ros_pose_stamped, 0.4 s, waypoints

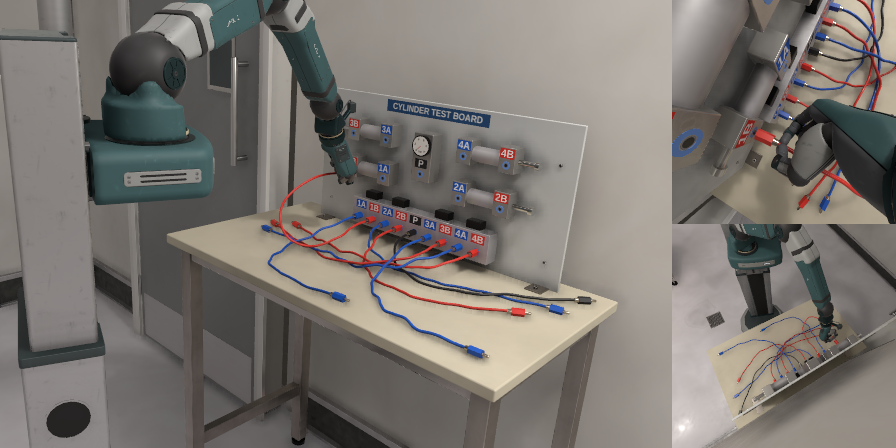R 612 428 1005, 19 78 -60, 30 -63 -72, 0, tips 18 37 106, 19 52 108, 6 45 63. Base. Camera -115 -1030 1396, 43 85 -31, 90 -43 5
pose: {position: {x: 0.6123, y: 0.4277, z: 1.0053}, orientation: {x: -0.889, y: -0.098, z: -0.154, w: 0.420}}
gripper: {position: 0.0000}
thumb: {thumb_x: 0.0177, thumb_y: 0.0374, thumb_z: 0.1063}
index: {index_x: 0.0193, index_y: 0.0515, index_z: 0.1079}
middle: {middle_x: 0.0063, middle_y: 0.0450, middle_z: 0.0628}
base: {forward: 0.0000, left: 0.0000, turn_left: 0.000}

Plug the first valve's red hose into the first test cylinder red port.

pose: {position: {x: 0.6272, y: 0.4346, z: 1.0064}, orientation: {x: -0.888, y: -0.098, z: -0.156, w: 0.421}}
thumb: {thumb_x: 0.0209, thumb_y: 0.0618, thumb_z: 0.0884}
index: {index_x: 0.0243, index_y: 0.0294, index_z: 0.0890}
middle: {middle_x: 0.0063, middle_y: 0.0451, middle_z: 0.0628}
